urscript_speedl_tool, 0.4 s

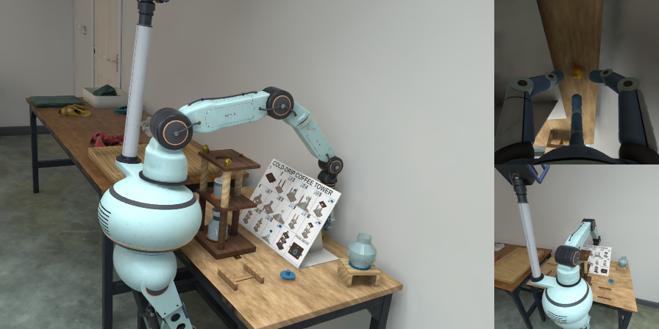R 367 778 1790, 0 100 0, 100 0 -6, 44, tips 0 -30 146, 26 15 146, -26 15 146. Base. Camera 839, 3 30 95, 100 -9 0

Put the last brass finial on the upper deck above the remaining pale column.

speedl(in_tool([-0.002, 0.004, 0.070, 0.00, 0.00, 0.00]), a=5)
rq_move(175)
set_thumb([0.000, 0.000, 0.000])
set_index([0.000, 0.000, 0.000])
set_middle([0.000, 0.000, 0.000])
set_base([0.000, 0.000, 0.000])
